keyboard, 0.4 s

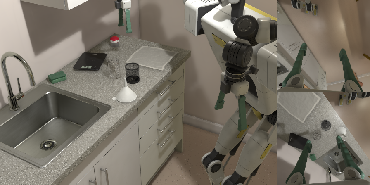R -109 837 1944, -1 100 -1, 43 0 -90, 94. L 291 823 1089, 0 100 0, 41 0 -91, 124. Camera 1171, -2 55 84, 100 4 0

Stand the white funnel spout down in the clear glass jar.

R> d6 f47 s72 k3 q10 j1 x34
